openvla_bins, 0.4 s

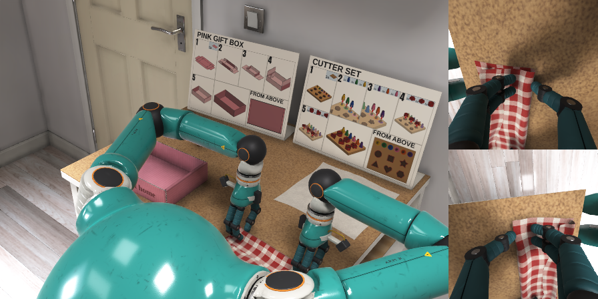R 201 283 1198, -7 88 46, -68 30 -67, 24, tips 0 -21 146, 12 20 147, -12 20 147. L 47 208 1319, -8 88 46, 68 -30 68, 24, tips 0 21 146, 12 -20 147, -12 -20 147. Base. Camera 897, 0 -85 -53

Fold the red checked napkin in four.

128 134 132 128 128 128 48 128 128 128 128 128 128 128 128 128 128 135 131 128 128 128 49 128 128 128 128 128 128 128 128 128 128 128 128
